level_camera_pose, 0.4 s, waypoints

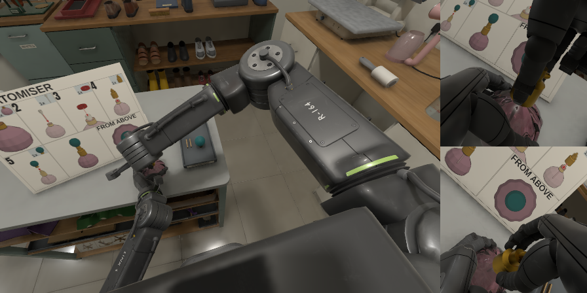R -226 480 281, 0 100 1, -51 -1 86, 29, tips 12 17 105, 21 59 106, 5 58 105, -8 35 48, -18 33 44. L -226 533 288, 19 47 86, 98 0 -21, 66, tips 13 2 104, 18 -75 106, 3 -80 105, -10 -78 102, -23 -74 92. Base. Camera 568, 0 82 57, 100 0 0
R443620320500600501449499586029t500500500i500500500m500500500r500500500l500500500 L444633322519547586598500479066t500500500i500500500m500500500r500500500l500500500 B500500500

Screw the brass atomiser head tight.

R444620320501600500403501525041t500495500i499507500m500508500r500499506l500500504 L444633322541547579589500454052t498476499i499512499m500507499r501506501l500501500
